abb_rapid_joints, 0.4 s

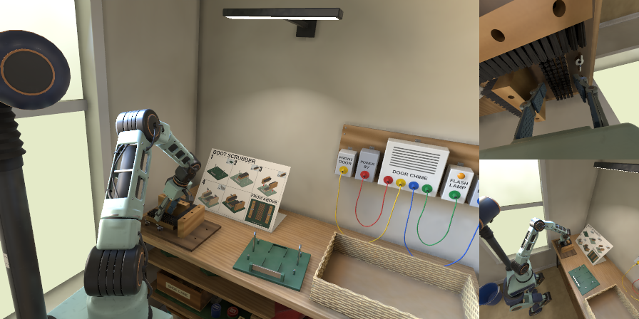R joints -30 37 -22 95 49 53 -104, 547 251 841, 3 43 -90, -100 9 1, 67. Torso joints 243. Base. Camera -382 -436 1481, 88 35 -32, 39 -92 8
MoveAbsJ [-30.3,36.8,-21.9,95.1,49.4,53.3,-103.5], vmax, fine, tool0;
g_MoveTo 66.7;
Set_torso [243.0];
Set_base [0.0,0.0,0.0];

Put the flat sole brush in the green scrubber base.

MoveAbsJ [-29.5,38.4,-20.8,95.7,50.6,51.4,-105.2], vmax, fine, tool0;
